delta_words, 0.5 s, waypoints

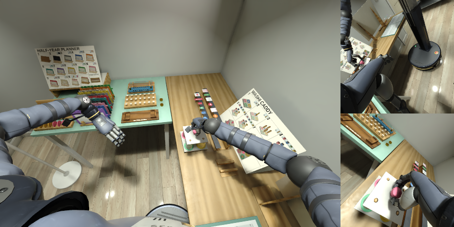R 150 675 428, 0 100 -1, -17 1 99, 26, tips 15 27 124, 23 67 125, 6 68 125, -10 43 56, -22 42 51. L -325 629 358, 0 100 0, -83 0 56, 96, tips 15 34 108, 21 -127 110, 4 -128 111, -12 -128 107, -30 -123 86. Base. Head 12 50. Camera 799, 0 77 64, 100 0 0

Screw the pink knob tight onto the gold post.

R right 2 away 2 cw 58 close 15t502518494i499493499m500493497r500500500l501499501 L right 0t500500501i500499500m500500500r500499500l501500500 B500500500
